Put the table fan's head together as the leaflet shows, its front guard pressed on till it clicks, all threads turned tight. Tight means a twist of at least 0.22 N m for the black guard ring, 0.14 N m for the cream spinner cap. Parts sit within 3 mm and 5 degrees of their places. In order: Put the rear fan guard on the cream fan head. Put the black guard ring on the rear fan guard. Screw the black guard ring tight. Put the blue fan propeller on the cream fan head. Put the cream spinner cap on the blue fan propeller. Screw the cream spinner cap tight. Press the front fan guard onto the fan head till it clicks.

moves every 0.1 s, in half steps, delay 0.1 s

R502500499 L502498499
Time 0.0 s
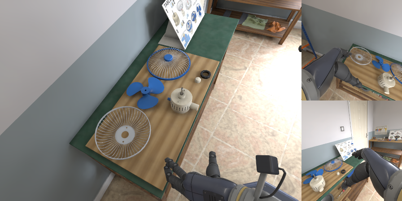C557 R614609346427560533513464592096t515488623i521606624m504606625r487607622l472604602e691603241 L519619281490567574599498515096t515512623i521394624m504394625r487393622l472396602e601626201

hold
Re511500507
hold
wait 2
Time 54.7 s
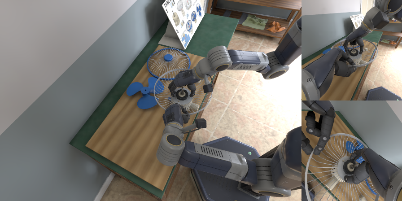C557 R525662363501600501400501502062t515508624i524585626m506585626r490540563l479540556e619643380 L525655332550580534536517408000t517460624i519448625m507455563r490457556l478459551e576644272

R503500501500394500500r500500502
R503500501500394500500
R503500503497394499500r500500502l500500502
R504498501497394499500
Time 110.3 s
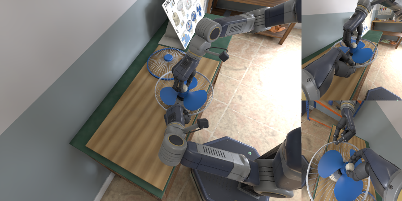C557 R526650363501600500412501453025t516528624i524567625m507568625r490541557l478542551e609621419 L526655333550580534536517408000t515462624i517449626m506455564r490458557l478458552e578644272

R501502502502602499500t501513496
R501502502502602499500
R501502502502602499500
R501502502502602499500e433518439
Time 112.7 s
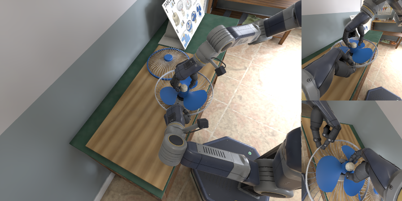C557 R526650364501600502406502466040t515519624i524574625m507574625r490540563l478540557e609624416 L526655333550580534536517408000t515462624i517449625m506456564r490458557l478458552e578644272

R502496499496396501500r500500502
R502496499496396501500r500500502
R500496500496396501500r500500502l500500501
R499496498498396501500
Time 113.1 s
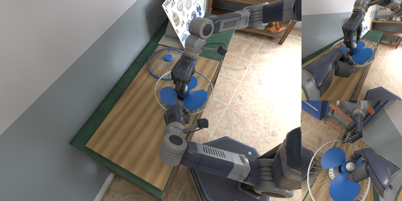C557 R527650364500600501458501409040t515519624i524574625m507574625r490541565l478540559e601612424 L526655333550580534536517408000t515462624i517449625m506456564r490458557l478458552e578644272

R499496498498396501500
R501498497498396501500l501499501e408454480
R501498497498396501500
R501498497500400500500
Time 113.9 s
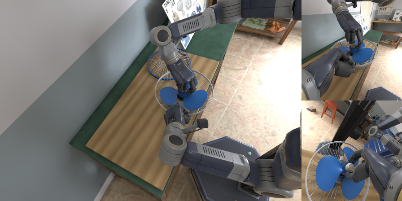C557 R526650364500600499573500432040t515519624i524574625m507574625r490540566l479539560e571598413 L526655333550580534536517408000t515462624i517449625m506456564r490458557l478458552e578644272

hold
hold
R499500498501502502500t500504500i500496500m500496500
R499500498501504502500t500512500i500488500m500488500
R501500497500506500500t500504500i500498500m500498500r500500499l500500499
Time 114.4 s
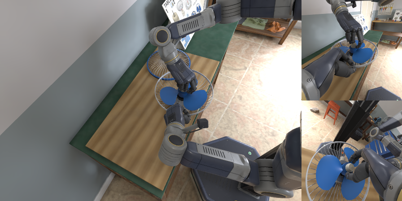C557 R526650364499600500573500431036t515521624i524572625m507572625r490540566l479539560e571598413 L526655333550580534536517408000t515462624i517449625m506456564r490458557l478458552e578644272

R504500499502506499500t500502500i500498500m500498500r500499500
R502500499502512499500t500504499i499498499m500498499
R502500499500524500500t501510498i499493499m499493499r500500498l500501498
R504498499500546500500t501516496i499491498m499492497r500500497l501500497
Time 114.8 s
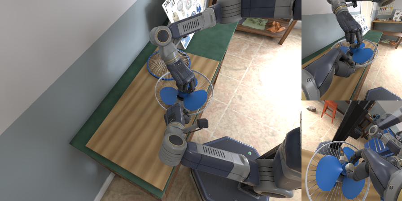C557 R526650364500600501567501425028t515525624i524567625m507568625r490540566l479539559e573599415 L526655333550580534536517408000t515462624i517449625m506456564r490458557l478458552e578644272

R504498501500568500500t502516495m499492497l501500497e555524533
R503500501500586500500t502517495r500500497l501501498
R502500499500596500500t503516496r500500497l500500498
R502500499501600502500i499493498m500492497l500500498e587536528
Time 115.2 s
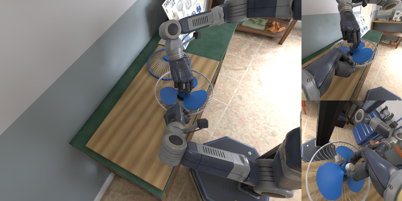C557 R526650364500600501517501401025t514527624i524566625m506567625r490540562l479540556e589606422 L526655333550580534536517408000t515462624i517449625m506456564r490458557l478458552e578644272

R502500499501602502500t502513497m500493498r500500497l500500498
R502500499500602500500t502514496m500492497l500501498
R503500501499602498500t502515496i499492498r500501497l500501498
R503502501500600500500l500501498
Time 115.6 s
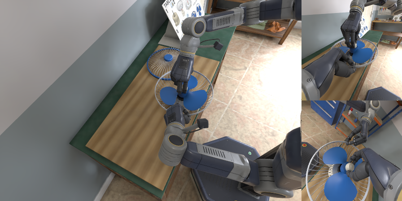C557 R526650364500600501443501418025t514527624i524566625m506567625r490540559l479540553e605614424 L526655333550580534536517408000t515462624i517449625m506456564r490458557l478458552e578644272

R502502499502600499500r500501498
R502502499502602499500
R502502499502602499500
R503502501502602499500r499501499l500501499
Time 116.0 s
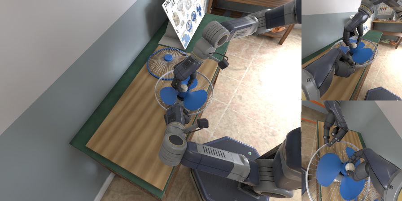C557 R526650364500600500402500481025t514527624i524566625m506567625r490541557l478541552e608625415 L526655333550580534536517408000t515462624i517449625m506456564r490458557l478458552e578644272

R501502502502604499500e446534434
R501500502501604497500
R503500501502598499500m500492498r500502499
R503500501502578499500e439502450
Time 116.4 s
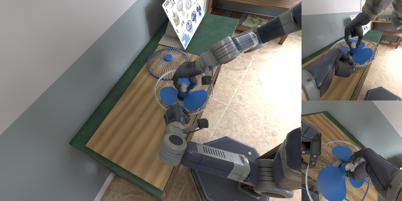C557 R526650364501600499417501555025t515527624i524566625m506567625r490542556l478542551e596631400 L526655333550580534536517408000t515462624i517448625m506456564r490458557l478458552e578644272

R503500501502556499500t501513497i498493498m500493498
R503500501502530499500t501511497i498494498m499494498
Ri499494499
Rt501513497m499493498
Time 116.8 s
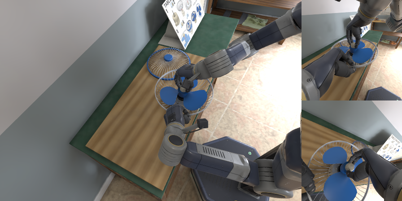C557 R526650364500600500441500581025t515526624i524566625m506567625r490543556l478542551e589631395 L526655333550580534536517408000t515462624i517448626m506456564r490458557l478458552e578644272

Rt502515496i499493498
Rt501512497i499494498m500494498
R504500501500498500500t500504499i499498499m500498499
R505500502500494500500t500499500i500501500m500501500
R504500501500488500500t500498500i500502500m500502500
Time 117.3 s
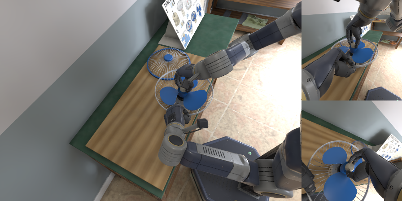C557 R526650364500600500440500580027t515525624i524567625m506567625r490543556l478542551e590631395 L526655333550580534536517408000t515462624i517448626m506456564r490458557l478458552e578644272

R504500501500480500500t500497500i500503500m500504500
R504500501500460500500t499496500i500504500m500505500
R504500499500438500500t499495500i500506500m500506500r500498504l500498504e546496543
R504500499500418500500t500497500m500504500r500499504l500499503
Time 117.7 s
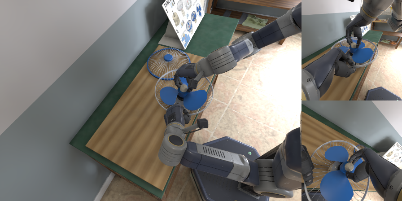C557 R526650364501600500419500559036t515521624i524571625m506572625r490543556l478541551e596631401 L526655333550580534536517408000t515462624i517448626m506456564r490458557l478458552e578644272

R502498499498404501500r500498507l501498506e568482563
R502498499498396501500r500500504
R504498499498394501500r500500504l500500503
R504498499498396501500r500500502l500500502
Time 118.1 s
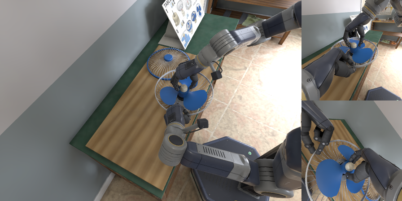C557 R526651364501600501401501486040t515519624i524574625m506574625r490541563l479539557e609624415 L526655333550580534536517408000t515462624i517448626m506456564r490458557l478458552e578644272

R502498499498398501500r500500502l500500502
R500496500498398501500
R498496501498400501500r500499501
R500496500498400501500r500499501
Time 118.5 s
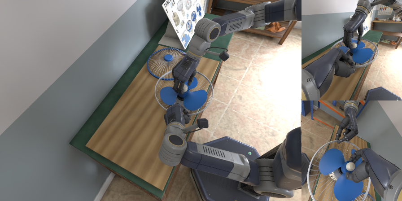C557 R527651364500600502439502421040t515519624i524574625m506574625r490541565l478539559e605612425 L526655333550580534536517408000t515462624i517448625m506456564r490458557l478458552e578644272

R499496498497396499500l501500501
R499496498497396499500
R499496498498396501500e408462476
R501498497498396501500
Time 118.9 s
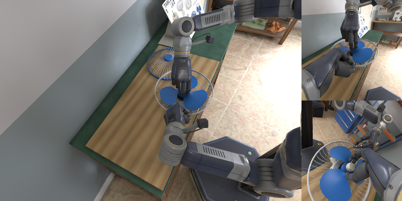C557 R526650364500600501514501401040t515519624i524574625m506574625r490540566l479539560e587604423 L526655333550580534536517408000t515462624i517448625m506456564r490458557l478458552e578644272

R501498497498398501500e410458458
R501498497500418500500
R502498499500442500500
R502498499500468500500
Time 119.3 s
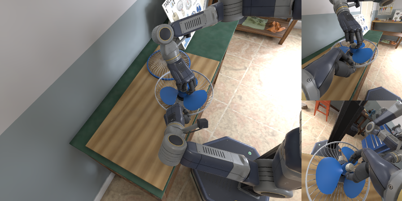C557 R526650364500600500570500428040t515519624i524574625m506574625r490540566l479539560e572597415 L526655333550580534536517408000t515462624i517448625m506456564r490458557l478458552e578644272

hold
hold
R503500501
hold
hold
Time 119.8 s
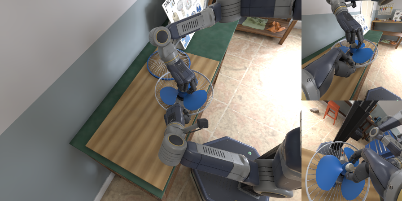C557 R526650364500600500573500431040t515519624i524574625m506574625r490540566l479539560e571597414 L526655333550580534536517408000t515462624i517448625m506456564r490458557l478458552e578644272

R502500499501502502500t500507500i500493500m500493500
R502500499501504502500t500512500i500489500m500488500
R502500499500504500500t500505500i500494500m500495500
R502498499500506500500t500504499i499500499l500500499
R502498499500512500500t501509497i499500499m500498498r500500497l500500497
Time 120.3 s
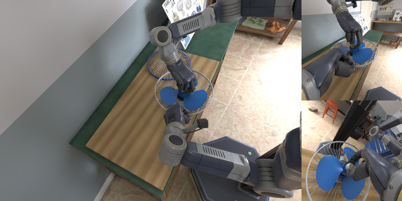C557 R526650364500600500571500429027t515525625i524566625m506568626r490540566l479539560e572597414 L526655333550580534536517408000t515462624i517448625m506456564r490458557l478458552e578644272

R502500499500522500500t501515496i499496499m500494497
R504500499500546500500t501508498i500497500m500496498r500500497e534512524
R503498497500568500500t501508498i500496499m500495498r500500497l501500498
R504500499500586500500l501501498
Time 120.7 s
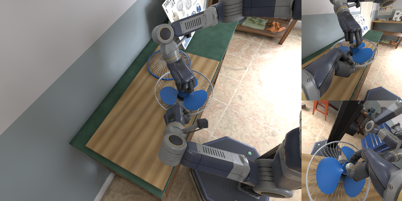C557 R526650364500600501549501413026t515527624i524567625m506568625r490540563l479539557e579600419 L526655333550580534536517408000t515462624i517448625m506456564r490458557l478458552e578644272

R502500499500596500500t501509498i499496499r500500497l501501498e583536536
R502500499500600500500r500500497l500500498
R502500499500600500500
R502500499500600500500t501511498m499494499r500501497l500500498e575526513
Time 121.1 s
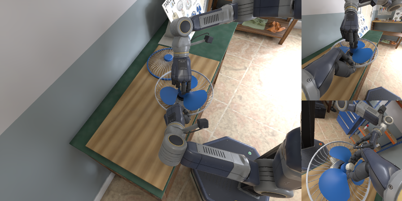C557 R526650364500600501479501402026t515527624i524567625m507568625r490540559l479540554e598608425 L526655333550580534536517408000t515462624i517448625m506456564r490458557l478458552e578644272

R502500499500598500500t501513497i499494499m499493498l500501498
R503500501502596499500
R500502500502596499500t501513497i499493499m500492498r499501499l500501499
R500502500500598500500i499492498l500501499
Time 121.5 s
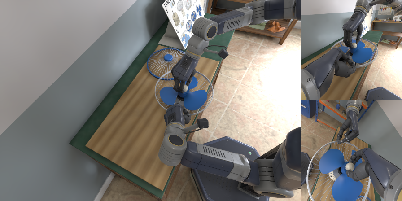C557 R526650364501600501418501442025t515528624i524567625m506568625r490541557l479541552e608615424 L526655333550580534536517408000t515462624i517448625m506456564r490458557l478458552e578644272

R501502502500602500500
R501502502502602499500r500502499
R501502502504602499500
R501502504504602499500
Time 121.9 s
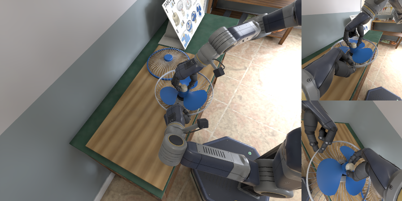C557 R526650363500600499401500515025t516527624i524566625m506568625r490542556l478542551e603627410 L526655333550580534536517408000t515462624i517448625m506456564r490458557l478458552e578644272

R501502504502602499500e427518433
R501502504502584499500
R503500503502560499500
R503500503501534497500 Lt502492498i502510497
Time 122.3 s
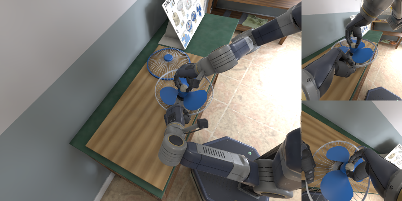C557 R526650364500600499433500574025t516527624i524566625m506567625r490543556l478542551e590630398 L526655333550580534536517408000t515462624i517448626m506456564r490458557l478458552e578644272

R503502503501512497500 Lt502493498r500499499
Lt502494498i502509497
Lt502493498i501510497
Rt499513497i499495499m500495498 Lt502490497i501512496
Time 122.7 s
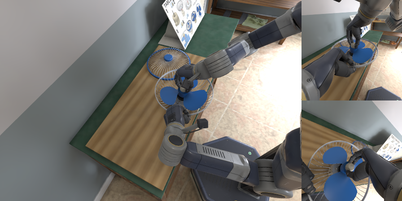C557 R526650364500600499441500580025t516527624i524566625m506567625r490543556l478542551e589630396 L526655333550580534536517408000t515462624i517448626m506456564r490457557l478458552e578644272

Rt499505499i500498500m500498500 Lt502488496i501513495
R503500503502496499500t500499500i500501500m500501500 Lt503486495i503515494m500499499
R504502505502490499500t500498500i500502500m500502500 Lt503485495i503516494l500500499
R503502503500482500500t500497500i500503500m500503500 Lt503484494i503517493
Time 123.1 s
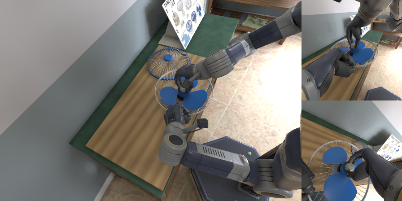C557 R526650364500600500439500579028t517525625i524567625m506567625r490543556l478542551e590630397 L526655333550580534536517408000t516462624i519449625m506455563r490457557l478458552e578644272

R503500501500464500500t499497500i500504500m500505500
R502500499500442500500t499495500i500505500m500506500r500498504l501498502e541492542 Lt502486495i499514494
R502500499500422500500t499496500r500499503l501497503 Lt503488496i502512496r500500499
R502498499500406500500t499498500i500503500r500498507l500498506e566478565 Lt503493498i500508497
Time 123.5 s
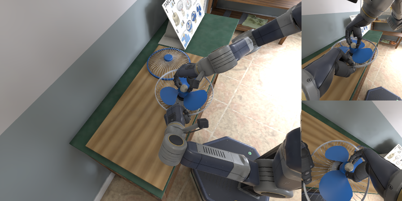C557 R526651364500600500416500554037t516520625i524572625m506573625r490542558l479541552e599629405 L526655332550580534536517408000t516462624i520449626m506455563r490457556l478458551e578644272

R504498499500398500500 Li497508497
R504498501498396501500r500500504l500500503 Li500508497m500500501r500500501l500500501
R502498499497396499500r500500502l501500502e529440573
R502500499497398499500r500500502l501500502
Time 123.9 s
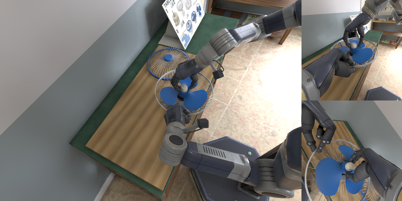C557 R527651364500600501402501480040t516519625i524574625m506574625r490541563l478539557e609619420 L526655333550580534536517408000t515463624i517449625m506455563r490457556l478458551e578644272

R500498500498402501500
R498496501496406501500r500500502 Li501506498m500501501
R499496498496404501500r500499501l500500501
R499496498498400501500
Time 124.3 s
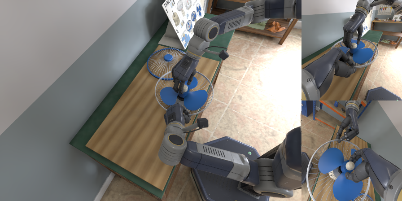C557 R527651365500600501441501419040t516519625i524574625m506574625r490541566l479539559e603608427 L526655333550580534536517408000t515463625i517450625m506455564r490457557l478458552e578644272

R499496498498396501500
R499496496498396501500e410468475
R499496496500396500500
R499498498500396500500 Lt503489497
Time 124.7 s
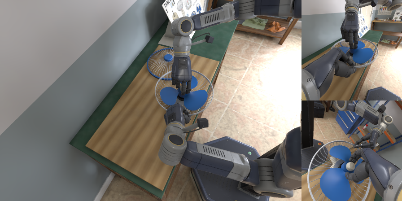C557 R526651365500600500516500401040t516519625i524574625m506574625r490540566l479539560e584601422 L526655333550580534536517408000t515463625i517450625m506456565r490457557l478458552e578644272

R501498497500410500500e420464457 Lt503488496i501508497m500499499
R501498497500432500500 Lt503486495i501510496
R502500499500458500500 Lt503485495i502512496r499500499
R502500499500482500500 Lt503484495i502514495m500500499l501500499
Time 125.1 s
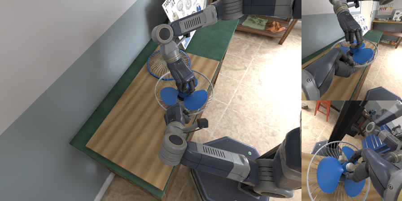C557 R526650364500600499570500428040t516519625i524574625m506574625r490540566l479539560e571595415 L526655333550580534536517408000t515463624i517449625m506455564r490457557l478458552e578644272

Lt504483494i503515494
Lt503486495i502512495
Lt503491497i501508497
Rt499509500i500492500m500492500 Lt503492498i501506498
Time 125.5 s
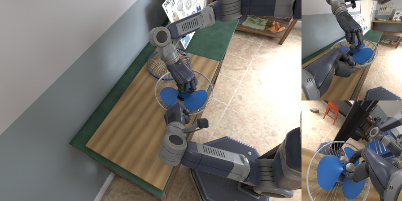C557 R526651364500600499573500431040t516519625i524574625m506574625r490540566l479539560e571595414 L526655333550580534536517408000t515462624i517449625m506455563r489457556l478459551e578644272

R503498497501504502500t499512500i500489500m500488500 Lm500500501r500500501l500500501
R503498497501506502500t500505500i500495500m500495500
R501498497500504500500t501504499i499501500m500499499r500500499l500500499
R501498497502508499500t501510497i499500499m500497498r500500497l501500497
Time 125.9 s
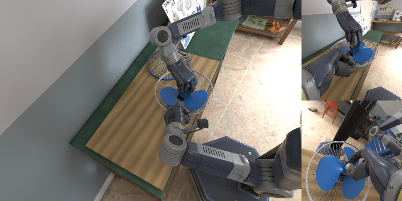C557 R526650364499600500571500429027t515525625i524566625m507568626r490540566l479539560e571596415 L526655332550580534536517408000t515462625i517448626m506455564r490457557l478459552e578644272

R501500497502516499500t501515495i499496498m499494497
R504500499500534500500t501513496i499495499r500500497
R504498499500558500500t501515496i499494499m500492498r500500497l501500497e546516532 Lt503490497i502509497
R504498499500578500500t501512497i499495499m500494498 Lt502492497i501507497r500500499
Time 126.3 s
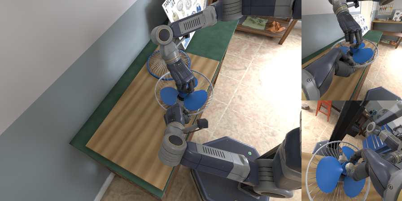C557 R526651364500600501555501416025t515528624i523567625m506568624r490540563l479539557e577598419 L526655332550580534536517408000t515462625i517449626m506455564r490457557l478459552e578644272

R504498499500592500500t501509498i500496499m500495499r500500497e579528541
R502500499500598500500t501511498r500500497l500500498
R502500499500600500500l500500498 Li501507498r500500501
R502500499500600500500t501512497i499496499m500494498r500501498e578522521 Lt503492498
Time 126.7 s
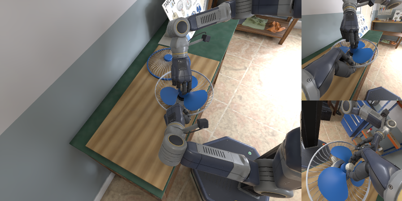C557 R526651364501600501488501401025t515527624i524567625m506568625r490540559l479539554e595605426 L526655332550580534536517408000t515462624i517449625m506455564r490457556l478459552e578644272

R502500499500596500500t501513497i499495499r500501498l500501498 Li501508498
R502502499500592500500t501514496i499494499m500493498 Lr500500499
R502502499502592499500r499501499 Lr500500499
R502502499502594499500l500501499 Li501507498
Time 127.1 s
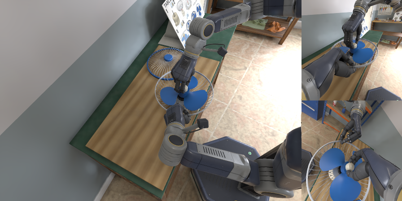C557 R526650364501600500425501434024t514528624i524567625m506568625r491540557l479540552e606609427 L526655333550580534536517408000t515462624i517449626m506455564r490457557l478459552e578644272

R500502500500598500500t502514496r499502499
R500502500500600500500
R501502502502602499500
R501502502504604499500
